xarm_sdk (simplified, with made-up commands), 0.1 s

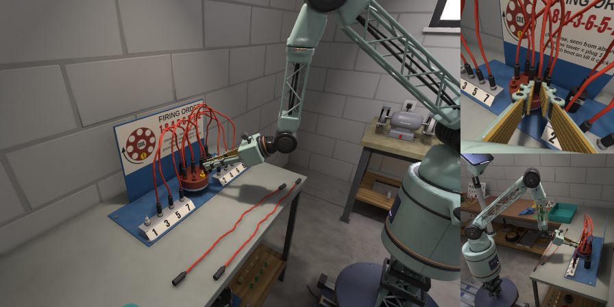R 831 356 135, 83 33 -46, 38 -93 1, 15. Base. Camera 249 1042 661, 51 -73 -47, -81 -58 2
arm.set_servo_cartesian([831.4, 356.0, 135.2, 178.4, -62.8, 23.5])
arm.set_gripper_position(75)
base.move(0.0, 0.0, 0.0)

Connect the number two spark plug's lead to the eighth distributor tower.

arm.set_servo_cartesian([831.4, 356.0, 131.7, 178.5, -62.8, 23.4])
arm.set_gripper_position(0)
base.move(0.1, 0.0, 0.0)
